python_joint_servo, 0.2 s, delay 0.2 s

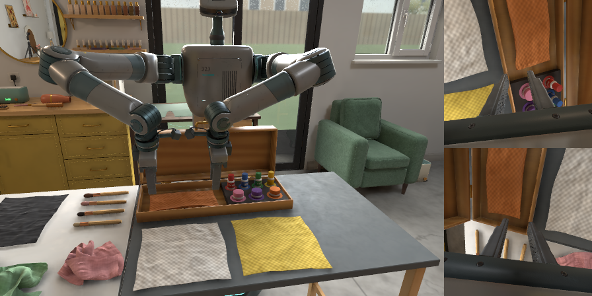R joints 101 46 -119 109 -74 78 -34, 489 -276 137, -31 -1 -95, 95 1 -31, 40. L joints 98 4 -114 92 -63 70 -12, 486 -68 136, -31 0 -95, -95 0 31, 39. Torso joints 750. Base. Camera 1376 -188 600, -92 15 -36, 15 99 1
right.servo_j([1.768, 0.807, -2.073, 1.909, -1.286, 1.362, -0.594])
right.gripper.move(0.040)
left.servo_j([1.713, 0.073, -1.983, 1.602, -1.100, 1.215, -0.218])
left.gripper.move(0.039)
torso.move(0.750)
base.move(0.000, 0.000, 0.000)

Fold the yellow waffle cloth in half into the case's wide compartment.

right.servo_j([1.772, 0.775, -2.054, 1.926, -1.320, 1.327, -0.538])
right.gripper.move(0.043)
left.servo_j([1.746, 0.120, -2.002, 1.661, -1.154, 1.184, -0.195])
left.gripper.move(0.042)
